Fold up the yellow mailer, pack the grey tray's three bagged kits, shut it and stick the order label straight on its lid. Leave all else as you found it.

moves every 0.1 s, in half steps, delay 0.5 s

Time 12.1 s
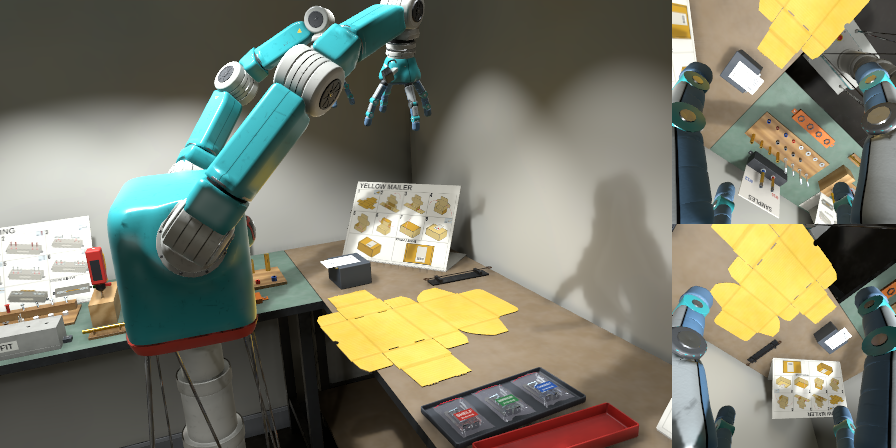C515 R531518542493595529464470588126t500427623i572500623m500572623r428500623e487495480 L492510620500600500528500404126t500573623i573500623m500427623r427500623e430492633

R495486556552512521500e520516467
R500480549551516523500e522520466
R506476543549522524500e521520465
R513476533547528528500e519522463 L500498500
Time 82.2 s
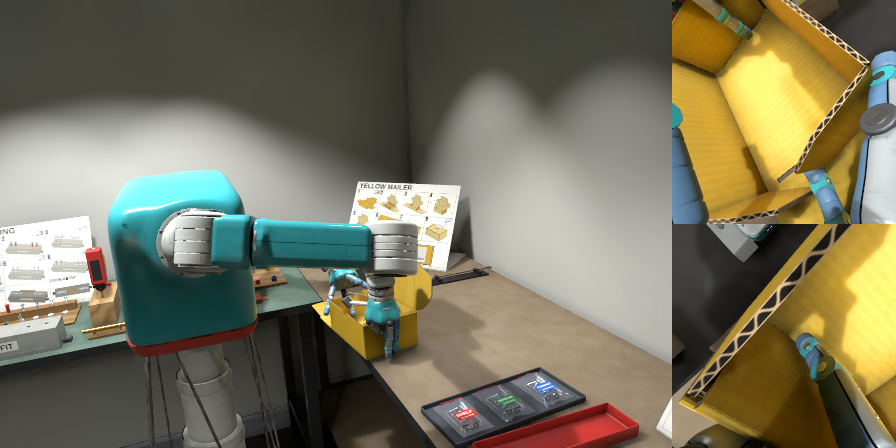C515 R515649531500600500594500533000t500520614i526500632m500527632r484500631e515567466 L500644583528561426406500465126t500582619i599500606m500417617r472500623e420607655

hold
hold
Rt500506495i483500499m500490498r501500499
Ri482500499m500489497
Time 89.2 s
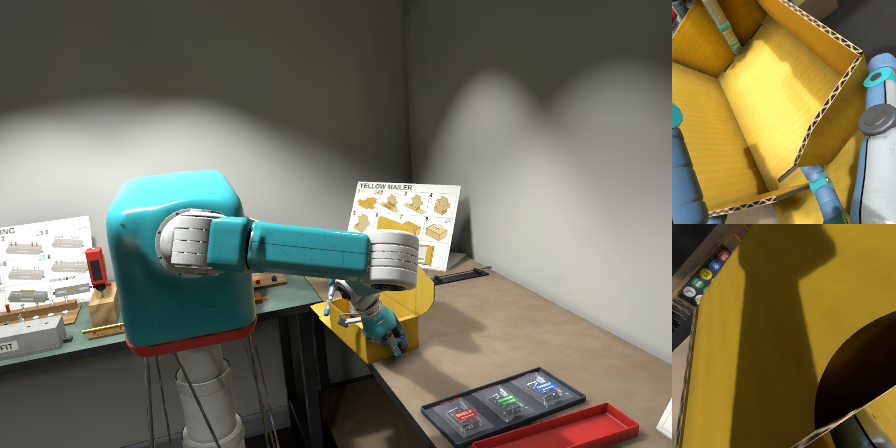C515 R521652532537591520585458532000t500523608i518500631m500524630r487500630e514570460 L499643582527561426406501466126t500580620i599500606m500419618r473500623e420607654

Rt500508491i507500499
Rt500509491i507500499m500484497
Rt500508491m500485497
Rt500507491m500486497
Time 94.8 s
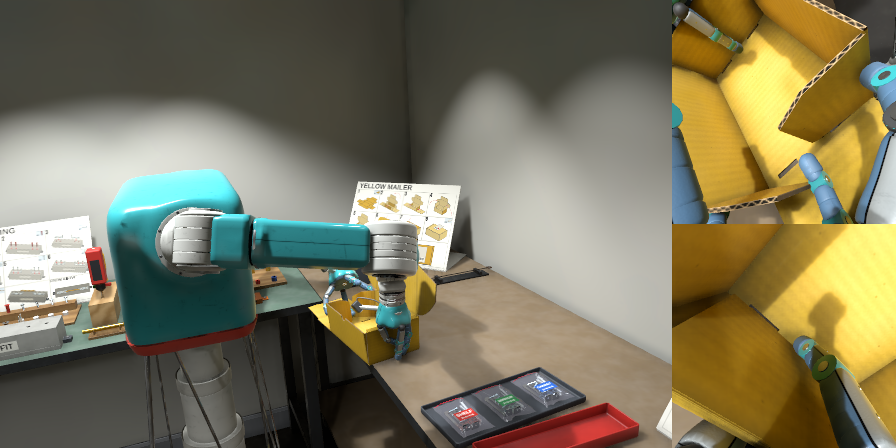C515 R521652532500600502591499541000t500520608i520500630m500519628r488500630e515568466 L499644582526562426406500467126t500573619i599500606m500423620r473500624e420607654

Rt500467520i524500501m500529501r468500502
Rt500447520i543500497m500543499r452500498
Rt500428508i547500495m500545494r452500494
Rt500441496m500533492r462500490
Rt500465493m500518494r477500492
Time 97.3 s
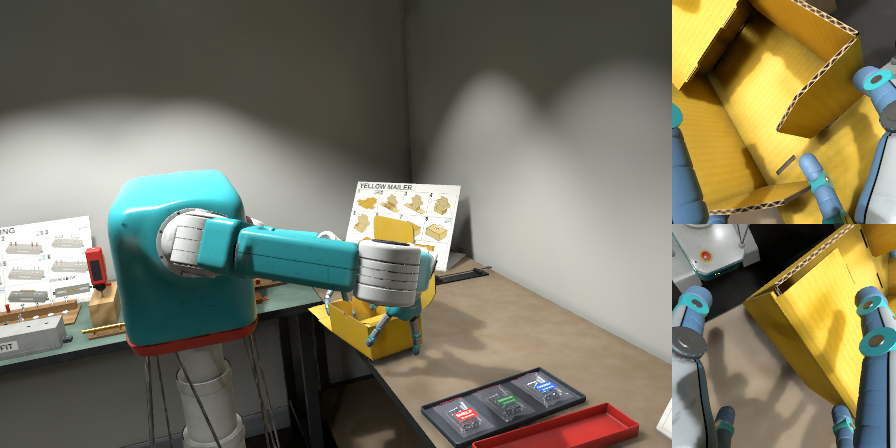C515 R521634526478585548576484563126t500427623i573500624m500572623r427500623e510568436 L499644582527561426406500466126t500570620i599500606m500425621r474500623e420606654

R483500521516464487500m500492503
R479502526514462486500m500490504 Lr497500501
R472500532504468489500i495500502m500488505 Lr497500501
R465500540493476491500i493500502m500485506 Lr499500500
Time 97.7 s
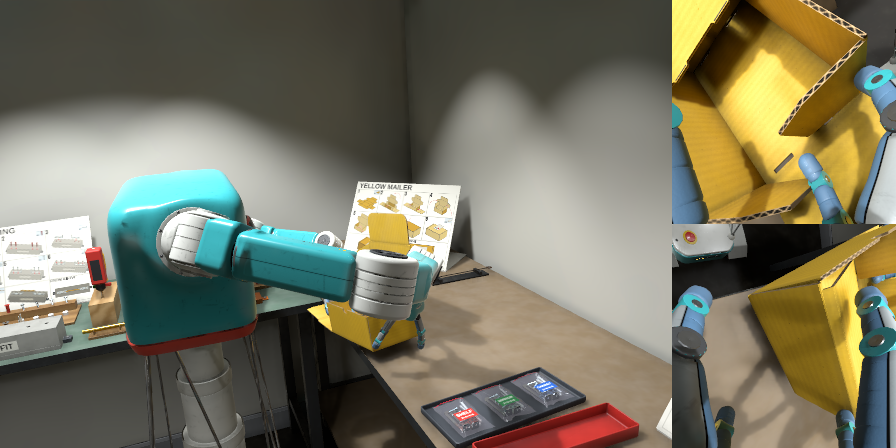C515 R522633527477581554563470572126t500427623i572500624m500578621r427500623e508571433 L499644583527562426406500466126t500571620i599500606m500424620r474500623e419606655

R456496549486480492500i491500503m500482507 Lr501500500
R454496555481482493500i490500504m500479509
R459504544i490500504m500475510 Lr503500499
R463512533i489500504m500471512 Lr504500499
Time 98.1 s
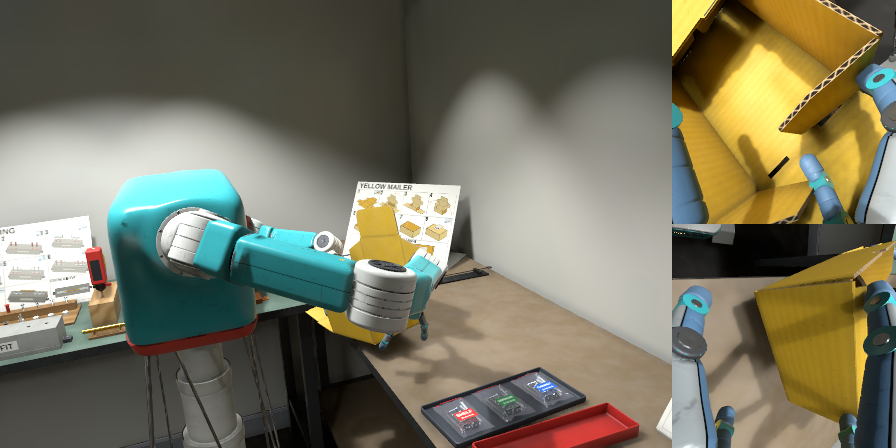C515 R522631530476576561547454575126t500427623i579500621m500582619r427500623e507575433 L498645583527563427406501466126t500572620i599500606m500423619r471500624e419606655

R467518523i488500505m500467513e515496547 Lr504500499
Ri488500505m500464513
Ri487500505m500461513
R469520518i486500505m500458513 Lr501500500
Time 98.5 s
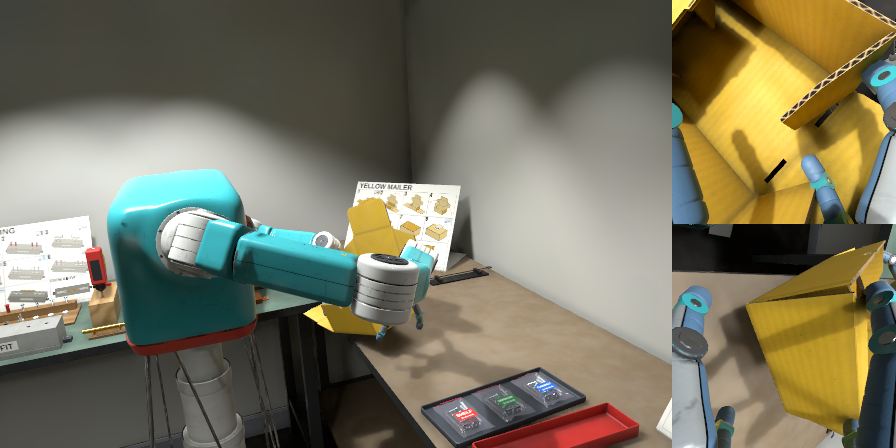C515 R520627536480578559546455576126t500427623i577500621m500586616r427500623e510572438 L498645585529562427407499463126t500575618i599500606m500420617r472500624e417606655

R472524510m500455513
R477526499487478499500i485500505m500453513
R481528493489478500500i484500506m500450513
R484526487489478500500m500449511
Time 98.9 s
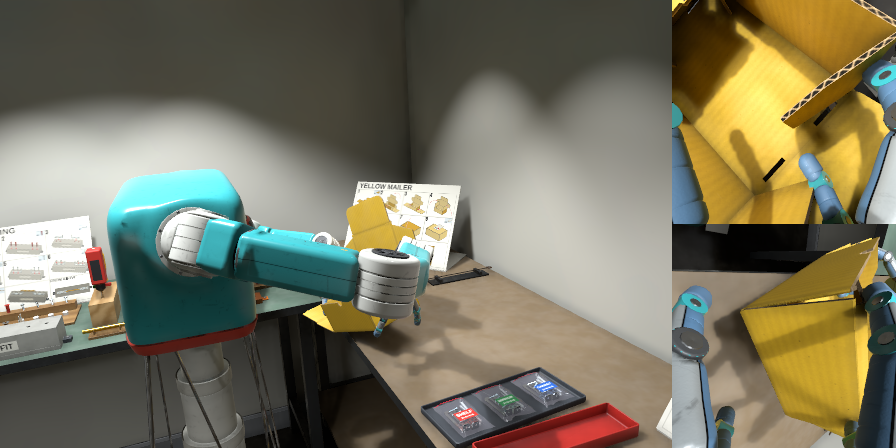C515 R520627537480578560547454576126t500427623i576500621m500586616r427500623e510571438 L498645585529561427407499462126t500575618i599500606m500420617r474500623e417607655

R484526485491478501500i485500505m500450509 Lr501500500
R484526485492478503500m500453507
R484522485m500460504 Lr502500500
R488516487491484501500i496500501m500472501 Lr503500499
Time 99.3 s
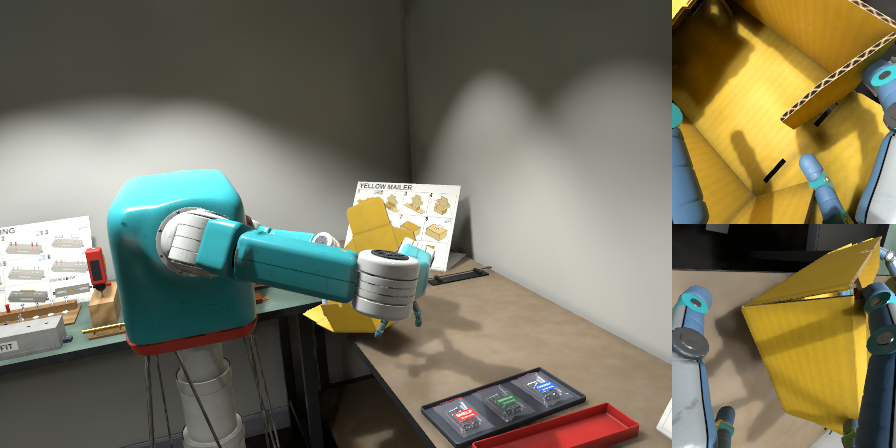C515 R521628535480577561547453575126t500427623i575500622m500583618r427500623e509572435 L498645584528562426407500464126t500575618i599500606m500421618r472500624e418607655

R493508491i508500498m500490500 Lm500510504r504500499
Ri511500497m500507501
Ri510500497m500516501
Rm500522500
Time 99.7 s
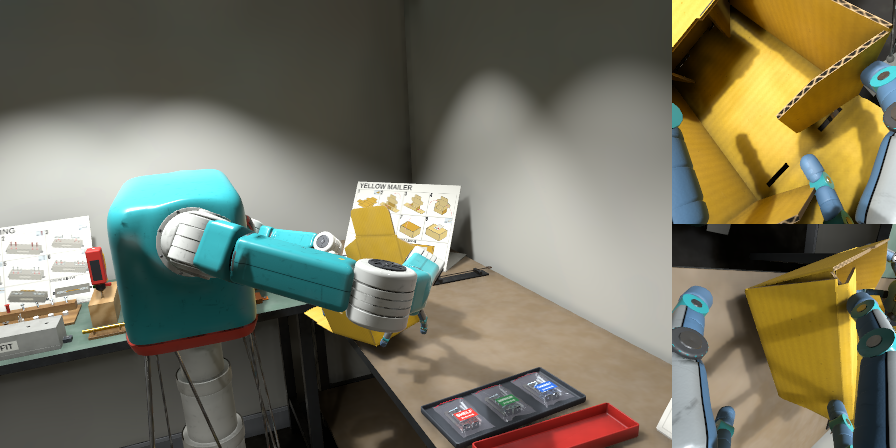C515 R522631529476576561545453576111t500427623i563500626m500552628r427500623e507575433 L498645583526562426405500467126t500574619i599500606m500423619r472500624e419606655

Rm500527499
Rm500530497
R493500506i501500499m500534494
R493502506m500534491
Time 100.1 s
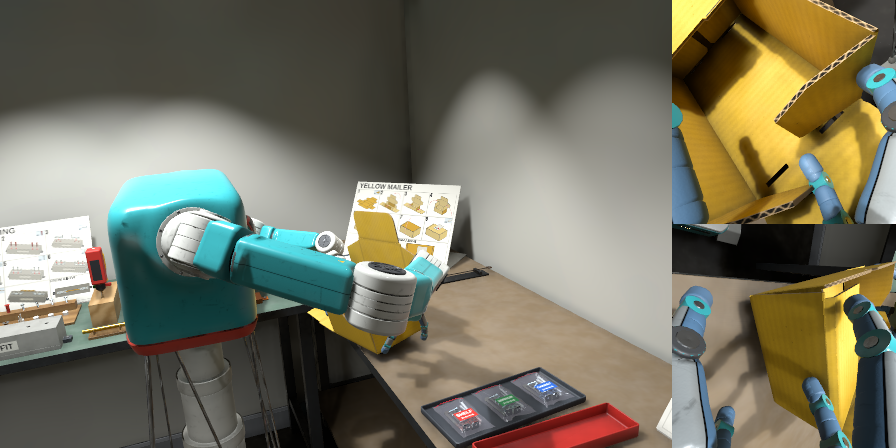C515 R522632527474577558541455579092t500427623i569500625m500533628r427500623e507574433 L499644582526562426405500467126t500571620i599500606m500424620r473500623e420606654

R494512504m500534488 Lr499500500
R496522500m500530487 Lt500496501
R496526500m500524488 Lt500497500
R497526501 Lt500499500r503500500
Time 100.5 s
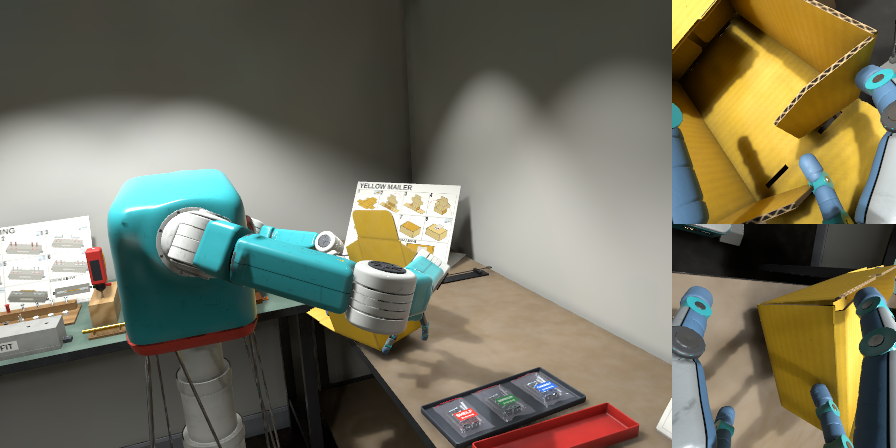C515 R522632527474578557540455580107t500427623i572500624m500548629r427500623e507574432 L499644583527562426406500466126t500570620i599500606m500423619r473500623e419606654

R498528499 Lr505500500
R499526497498496499500m500505497 Lr508500499
R497518501i495500502m500500501
Ri494500503m500496503
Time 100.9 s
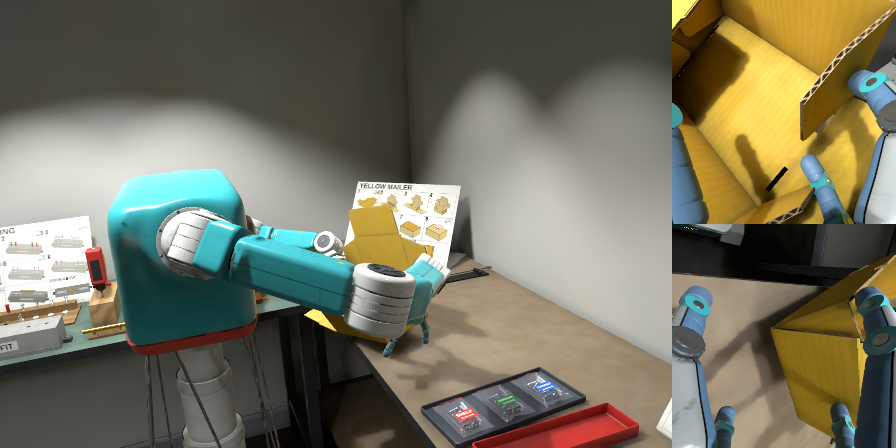C515 R522636526474577558541455579126t500427623i573500623m500576621r427500623e506577432 L499644583528561426407499464126t500566621i599500606m500421618r470500624e419607655

Rm500493504
Ri493500503m500491505
Ri493500503m500494503 Lr498500500
Rm500493503 Lr497500500
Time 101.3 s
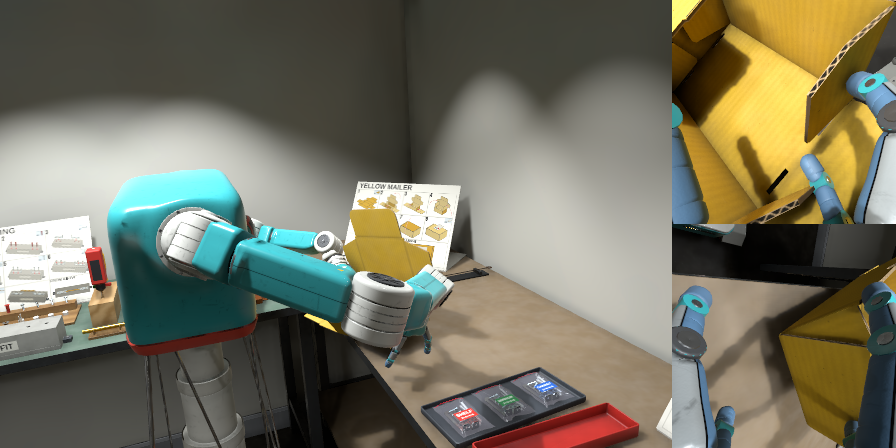C515 R523641524473577558541455579126t500427623i576500621m500587616r427500623e505580432 L499644583528561426407500464126t500565621i599500606m500421618r473500624e419606654

Rm500492504 Lr496500499
Rm500490504
Rm500488505 Lr499500499
Rm500490503 Lr501500500
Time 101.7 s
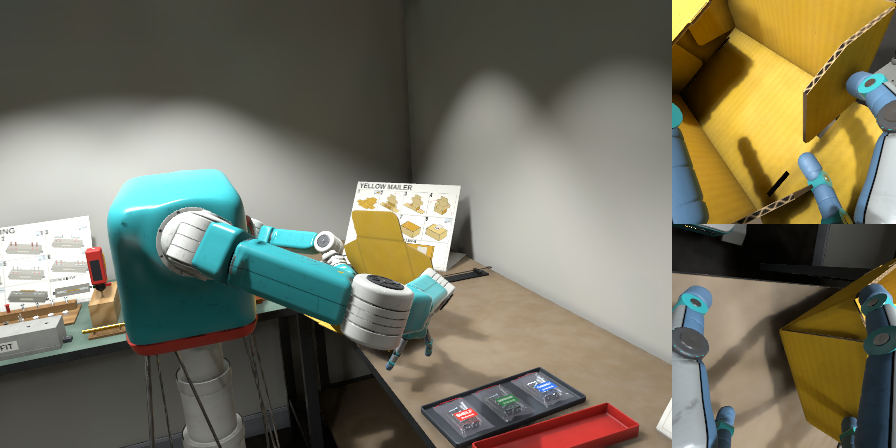C515 R523641524473577558541454579126t500427623i573500623m500582619r427500623e505580432 L499644583527561426406499465126t500565621i599500606m500421618r474500624e420606654

Rm500497501 Lr503500501
Rm500506498
Rm500512495
Rm500515493
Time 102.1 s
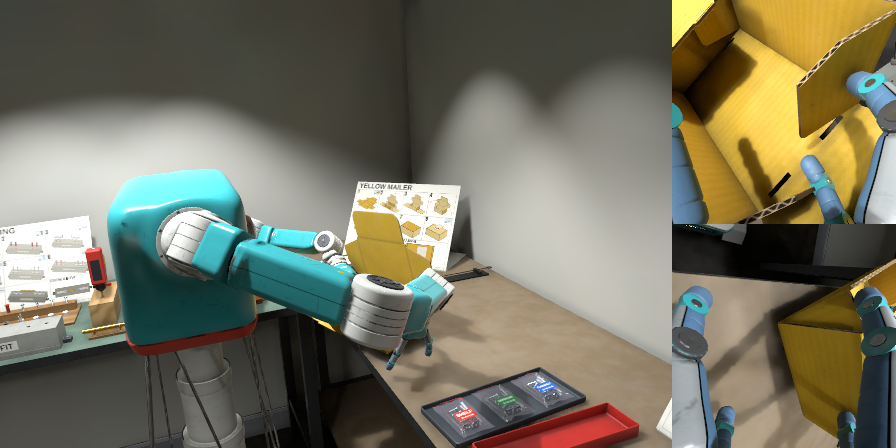C515 R523641524474577558541454579126t500427623i571500624m500574622r427500623e505580432 L499644582527562426406499465126t500565621i599500606m500422619r471500623e420606654

Rm500517492 Lr503500499
Rm500516491 Lr504500499
Rm500514492 Lr506500498
Rm500510494 Lr507500498
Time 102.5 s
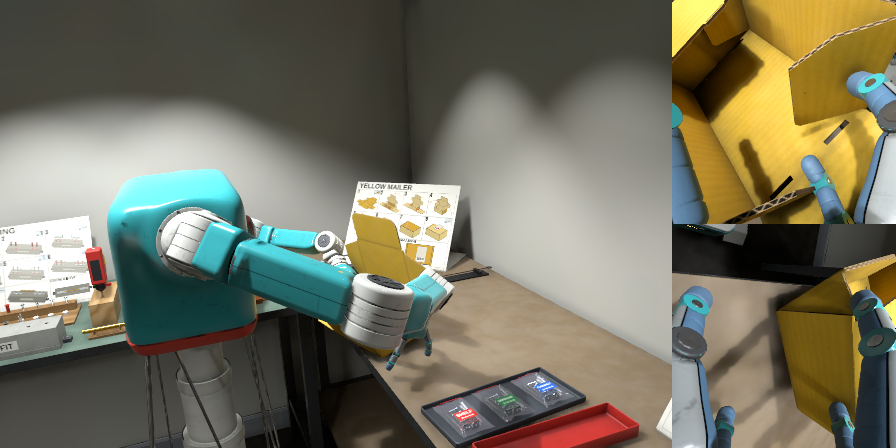C515 R523641524473577558540455580126t500427623i569500625m500569624r427500623e506580432 L499644582527562426406499465126t500565621i599500606m500422619r471500624e420606654

R497504501493498497500m500503499 Lr507500498
R501512498484498491500m500496503e514482519 Lr507500498
R501520496477498488500m500494505e518474525
R500522496473498487500e517476526
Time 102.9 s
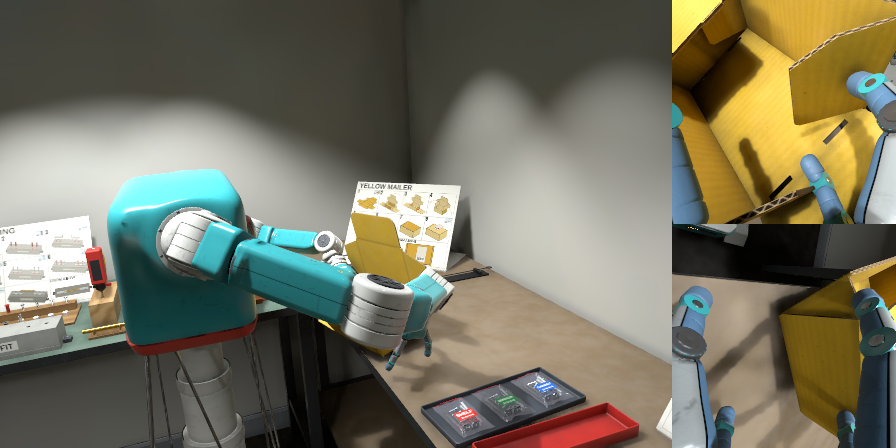C515 R523641524473577557540455580126t500427623i571500624m500580619r427500623e506580432 L499644582527561426406499465126t500565621i599500606m500422619r472500624e420606654

R495520496478498491500i494500502
hold
R496510500i488499505m499499501
R497510501495500496500i486499506
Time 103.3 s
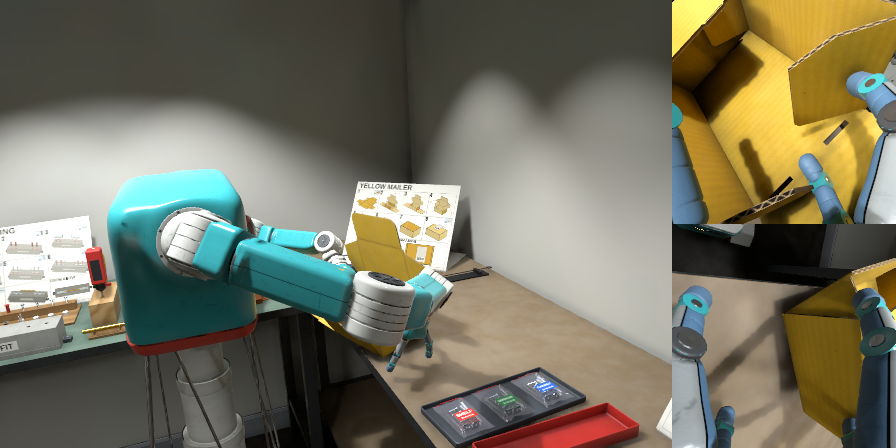C515 R524643523476582552539459582126t500427623i572500623m500584618r427500623e507576434 L499644582527561426406499465126t500565621i599500606m500422619r475500623e420607654

Ri485498506
Ri490500504m500495503 Lt500501500m500508504r497500501
Lt500509498m500489493r493500502
Rm500495503 Lt500517493m500487492r491500503
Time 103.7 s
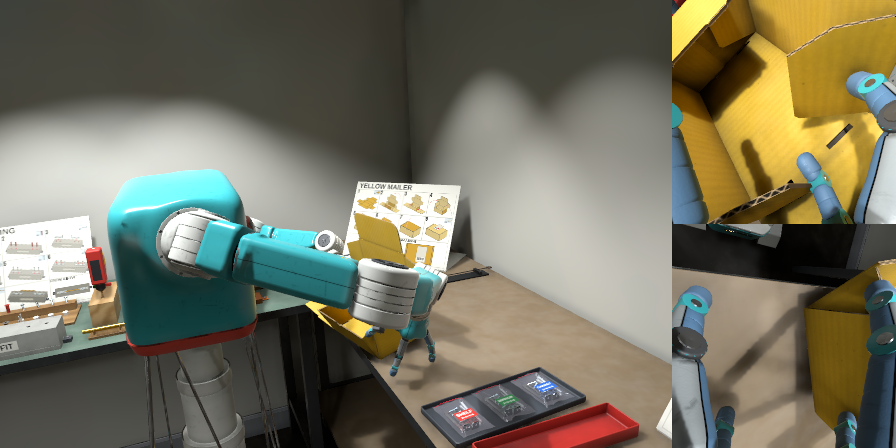C515 R524645522478587544537466586126t500427623i578500621m500579621r427500623e509575437 L500643582527561426406500466126t500565621i599500606m500422619r476500622e420606654

Ri489500505 Lr492500502
R497504501 Lt500513493m500493496
Lt500509494m500495497r500500501
Lt500507495m500497498r504500499
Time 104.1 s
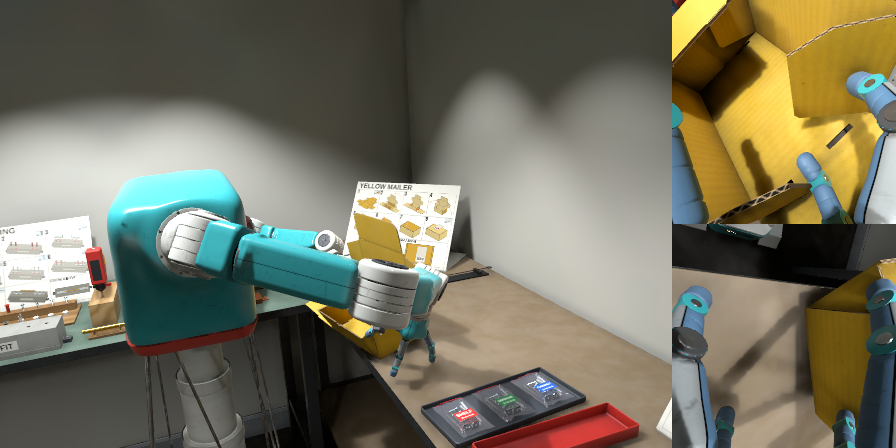C515 R524645522478587544537466587126t500427623i579500620m500576623r427500623e509575437 L500643582527561426406500466126t500565621i599500606m500421618r474500623e420606654

Lt500507495m500502501r507500497
Lt500507496m500505503r508500497
Lt500506497m500505502r503500498
Lm500505503r501500500
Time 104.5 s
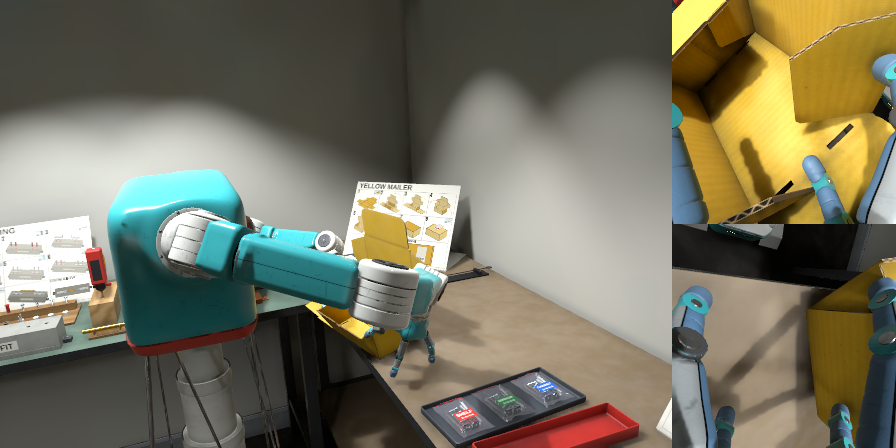C515 R524645522478587543536466587126t500427623i580500620m500570626r427500623e509575437 L499643582527561426406500466126t500585612i599500606m500407610r469500625e420607654

Lm500505502r499500501
Lm500502501r498500502
Lm500499500r497500502
R503502493499502497500 Lm500496498
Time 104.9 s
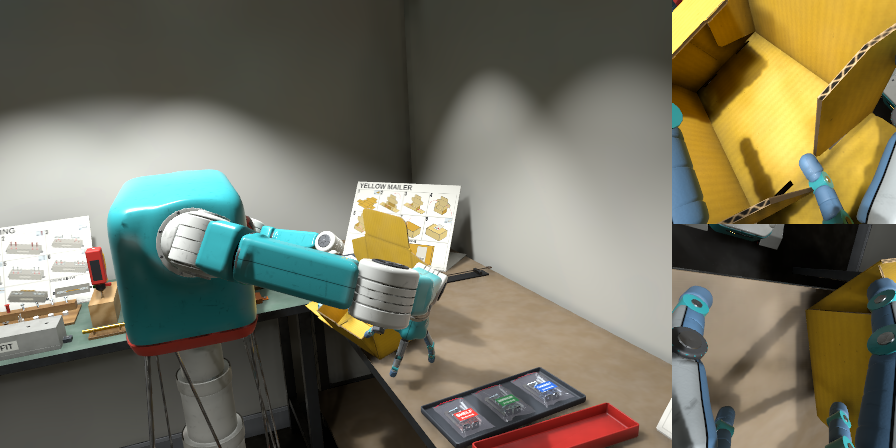C515 R524645522478587543536466587126t500427623i580500620m500570626r427500623e509575437 L499644582527561426406500466126t500592608i599500606m500409611r474500623e420607654

R509496478501502498500 Lm500495497
R514490471503502499500
R514482476502502501500i493500503m501503499
R515466489504502501500i495500502m500502499 Lm500501500r501500498
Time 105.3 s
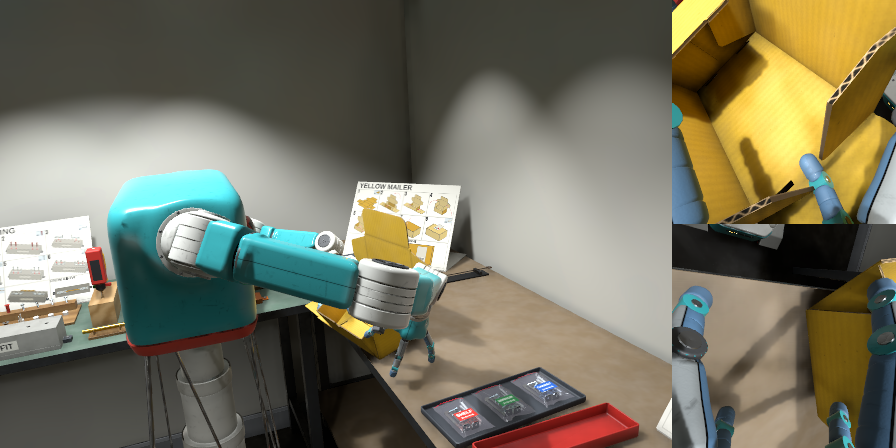C515 R524645522478587543536466587126t500427623i580500620m500570626r427500623e509575437 L500644582527561426406500466126t500594607i599500606m500413613r471500625e420607654

R516446504507500503500 Lm500502501r500500497
R514436514509500504500
R511436522509500504500 Lr499500499
R501448535 Lm500499499r500500501
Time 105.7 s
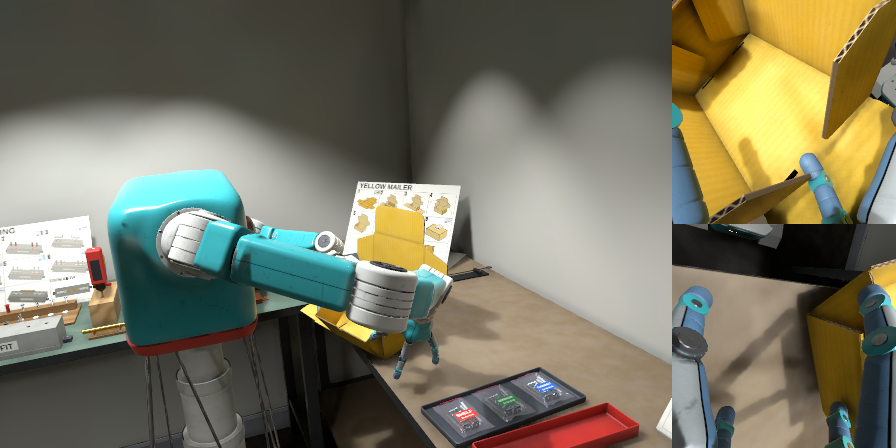C515 R526644518478586545537464586126t500427623i573500623m500569626r427500623e507574433 L499644582527561426406500466126t500594607i599500606m500410612r472500625e420607654

R493468538504500501500 Lm500498499
R494486521 Lm500497498
R496496505500500500500 Lm500496498
R498498499
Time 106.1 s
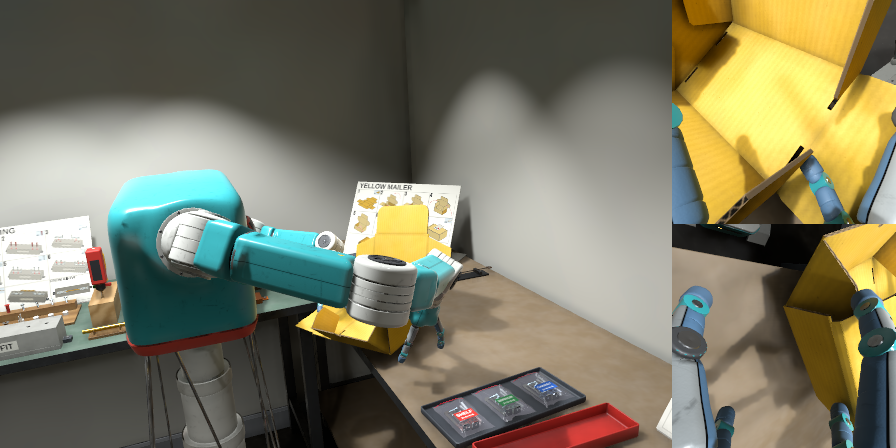C515 R530631520476583551538460584126t500427623i570500625m500570625r427500623e508571432 L499644582527561426406500466126t500594607i599500606m500412612r473500622e420607654

hold
R497496501 L498498499500500500500m500501500
R496492509 Lm500505502
R494488521 Lm500505502
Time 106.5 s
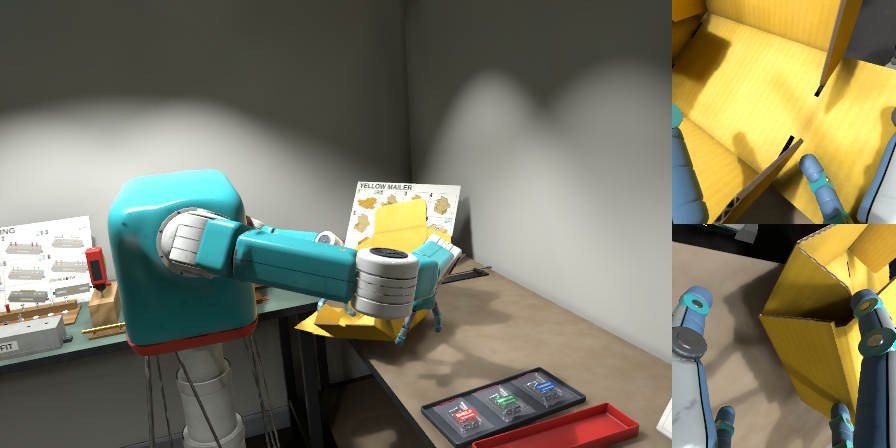C515 R529627525475582552538459583126t500427623i570500625m500571625r427500623e509570435 L499644582527561426406500466126t500594607i599500606m500410611r473500623e420607654

R492490520 Lm500505502
Lm500501500
Lm500497498
Lm500495497
Rt500498499i502500498m500504498r496500498
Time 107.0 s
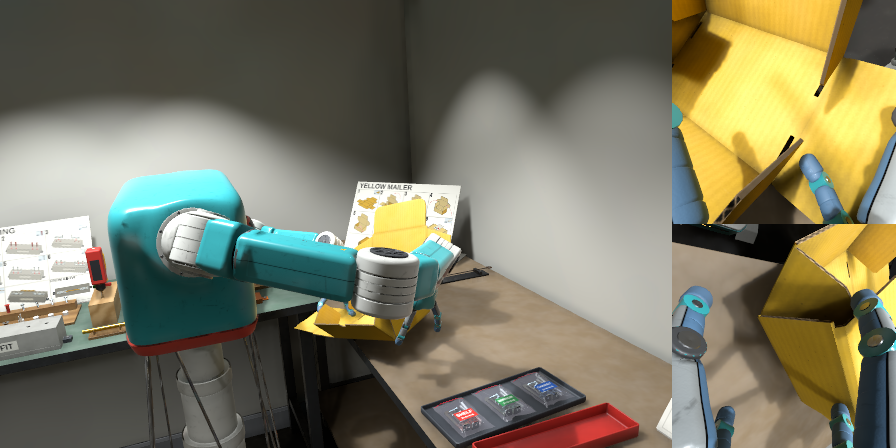C515 R529627526475582552538459583126t500427623i570500624m500571625r427500623e510570437 L499644582527561425406500466126t500594607i599500606m500412613r473500623e420607654

Ri498500500m500515492r484500492 Lm500495497
Rm500517491r484500491 Lm500495497
Ri498500500m500516490r487500492 Lm500495497
Rm500514490r494500495 Lm500495497
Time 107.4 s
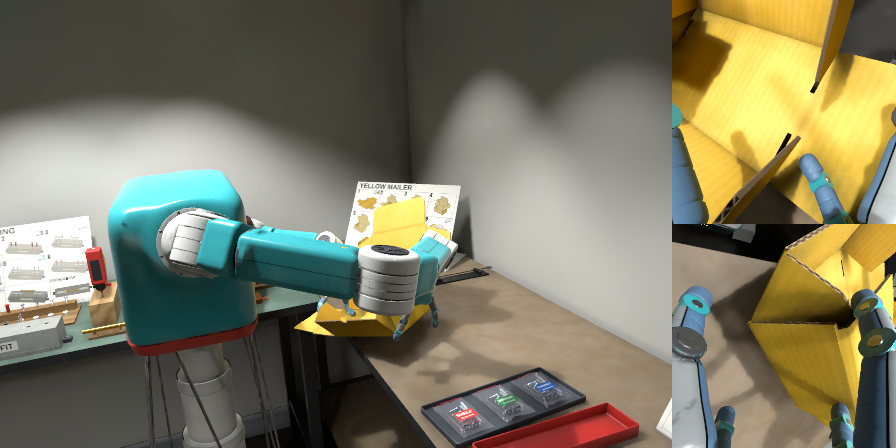C515 R528626528475582552538459583126t500427623i570500624m500571625r427500623e510569437 L499644582527561425406500466126t500594607i599500606m500414613r473500623e420607654

Rm500512490r494500495
Rm500505496r494500495 Lt500502499r499500500
Rr494500495 Lm500498499
Rr494500495 Lt500502499m500499499
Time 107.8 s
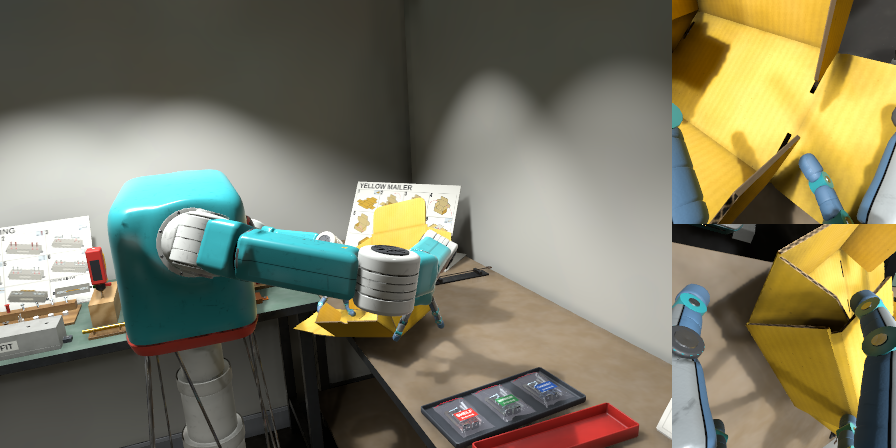C515 R528626528475582552538459583126t500425622i568500624m500586617r412500616e510570437 L499644582527561425406500466126t500594607i599500606m500410612r473500623e420607654

Rr494500495
Rr494500495 Lm500501501
hold
Rr498500498 Lm500501501
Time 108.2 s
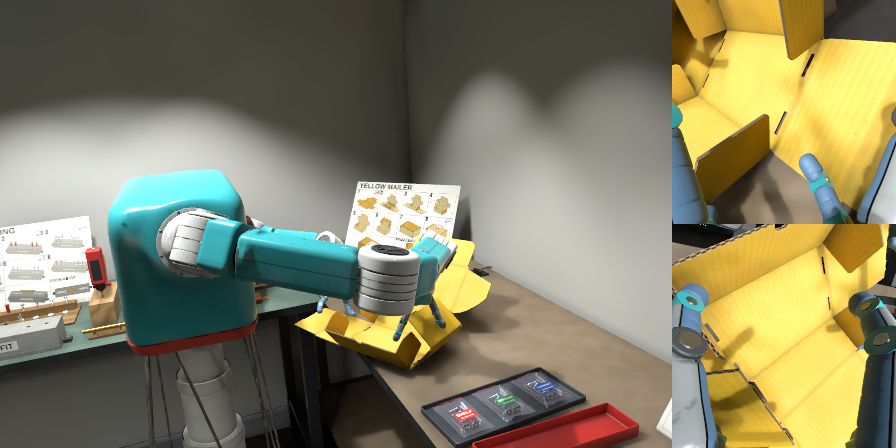C515 R528626528475582552538459583126t500425622i568500624m500594611r409500613e510570437 L499644582527561425406500466126t500595607i599500606m500407610r473500623e420607654

Lm500502501
hold
Rr498500498 Lm500501500
R496494499 Lm500499499
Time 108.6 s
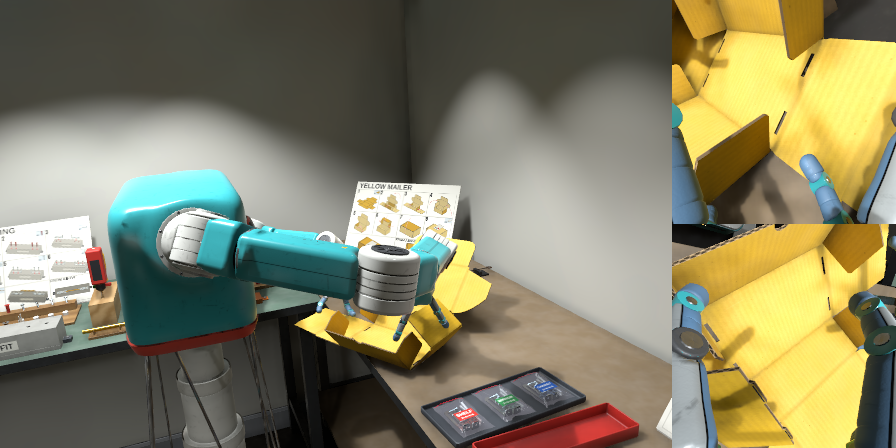C515 R528626528475582552538459583126t500425622i568500624m500594611r404500608e510569437 L499644582527561426406500466126t500596606i599500606m500407611r472500623e420607654

hold
hold
hold
R497456497t500511501i493500499m500470512r532500514 L493474519t500475516i466500517m500529512r471500500
R496420490498502499500t500514501i490500499m500467512r536500514 L487450533t500465517i462500517m500532512
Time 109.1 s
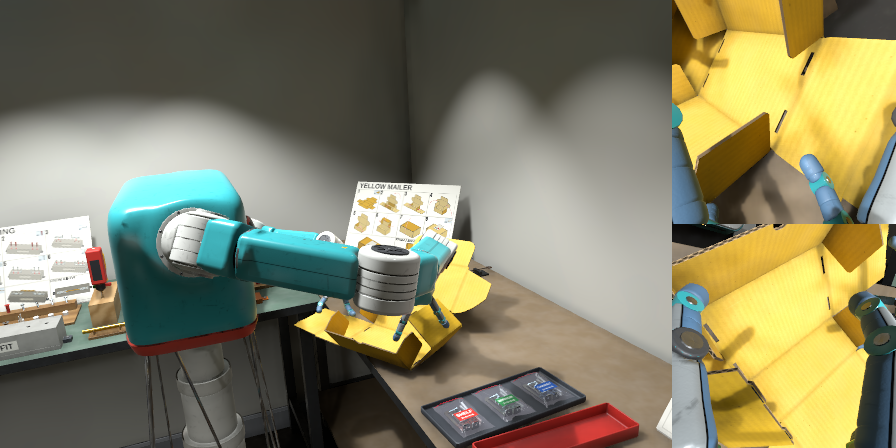C515 R528626528475582552538459583126t500425622i568500624m500594611r404500609e510569437 L499644582527561426406500466126t500596606i599500606m500409611r472500623e420607654

R493430463494504489500i491500499m500473508r530500510 L482446529504498500500m500529509
R490466433487508480500t500507500i496500500m500485502r516500502 L480454513512496503500t500484504i482500503m500511503
R493488411482510475500i498500500m500493501e469448433 L481458494522492505500t500493501i493500501m500506501
R494498403481510473500m500495500 L480464479531490504500i495500500
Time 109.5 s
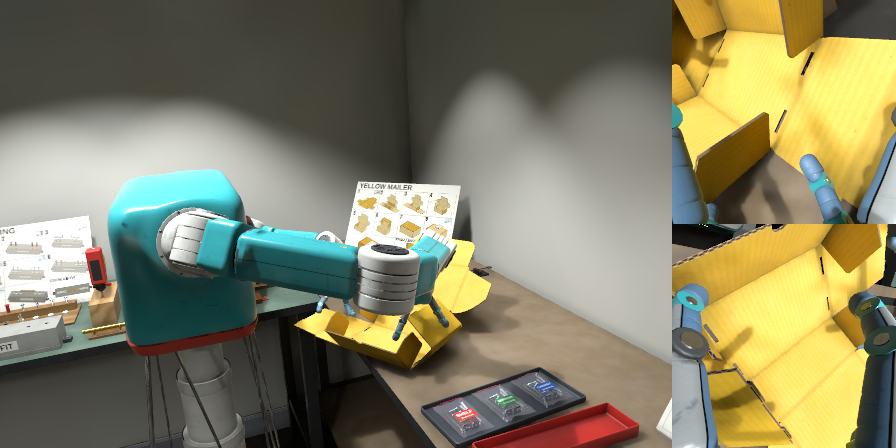C515 R528623528475582552538460583126t500428623i566500624m500588615r409500613e510568436 L499642583527561426406500466126t500591611i592500612m500414614r467500624e419606655

R493500400480510470500t500500501i495500501m500496501r505500501 L479468472533488505500t500499500i499500500m500501500r501500500
R492502408481510473500t500506502i479500500m500479500r522500500 L480470468533486505500t500498501i485500500m500515500r514500500
R495500442487506484500t500501499i501500500m500500499r501500500 L483472467535486505500t500502499i499500500m500501500r499500500
R497500480t500506499i495500500m500494500r506500500 L491478468535488505500t500495500i493500500m500507500r505500500
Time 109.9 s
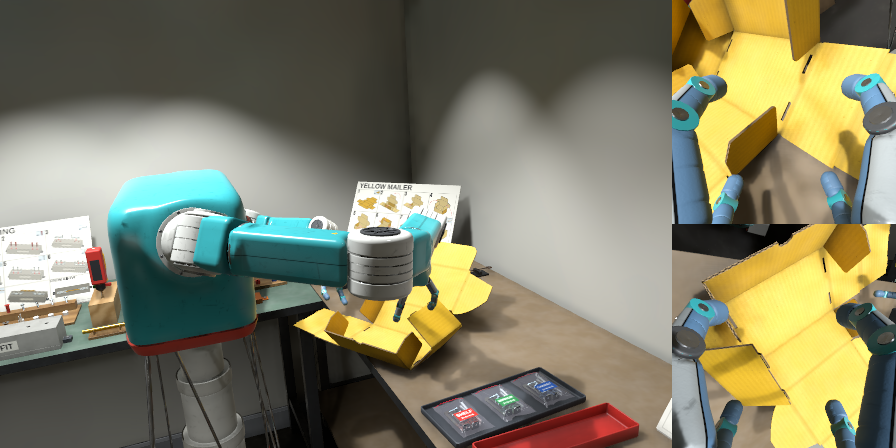C515 R527614515488588545538462584105t500441624i557500623m500559623r441500623e506557425 L495632587528568432407501463106t500560624i559500623m500441623r444500623e418598661

Rt500499498i511500499m500510499r490500499 L500484468532494506500t500498499i506500500m500494500r493500500
Ri507500499 L505488465529500507500
Rt500497500 L514494465526512510500
L523500464524522514500t500501500
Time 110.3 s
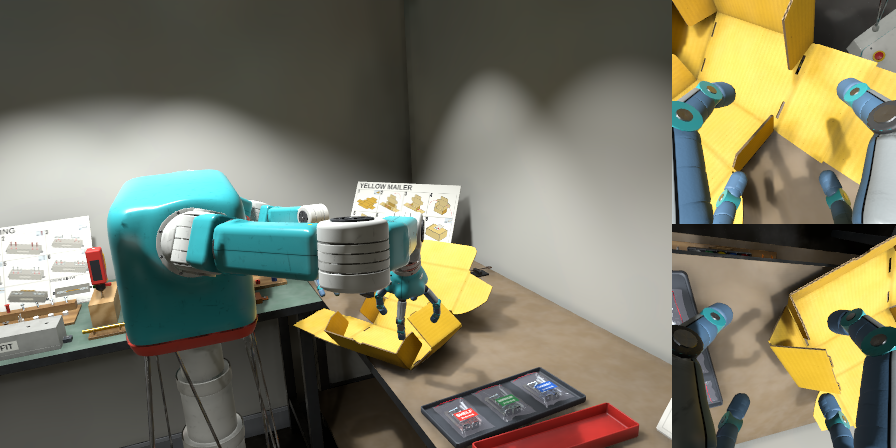C515 R526614497508594534537466586089t500445625i546500624m500547624r454500624e497550413 L491627581531583454411509455096t500558624i551500623m500449624r450500624e428593660

Rr498500500 L534506464522526515500
L539508462522526515500
L541510463522526515500
L541512463522526515500
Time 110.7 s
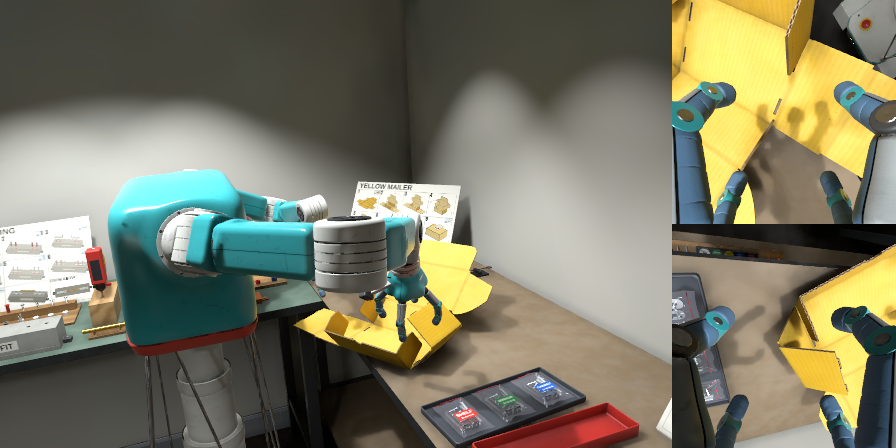C515 R526614497507594533537466587098t500444623i555500623m500556623r445500623e497550413 L493625574526593474410514458099t500556623i556500624m500444624r444500624e445589651

L541514463520526515500
L538510464519524512500
L522504477512514507500
hold
